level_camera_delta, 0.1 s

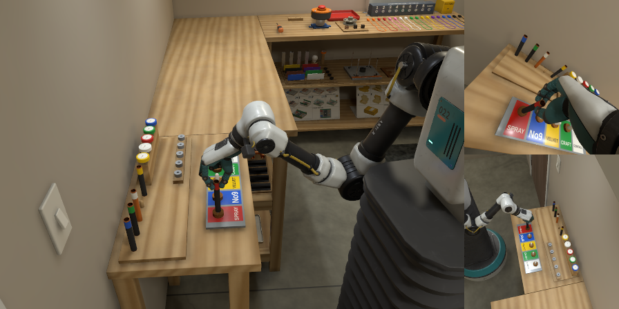R -56 660 808, -2 100 0, -100 -2 10, 8, tips 15 36 124, 24 59 125, 6 60 125, -10 43 56, -22 42 51. Base. Camera 784, -1 57 82, 100 3 0

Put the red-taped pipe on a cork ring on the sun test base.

R500503500500500500492t500502500i500499500m500499500r500500501l500500500 B500500500
